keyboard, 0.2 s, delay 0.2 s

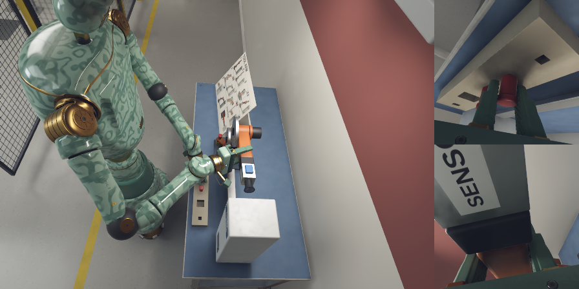R 193 795 513, 90 6 43, 0 99 -14, 40. L 34 1098 532, 28 80 -52, 88 -1 47, 20. Base. Camera 1147, 8 82 56, 100 -9 0

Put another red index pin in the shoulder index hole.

R> f3 s1 i1 x20 L> x20
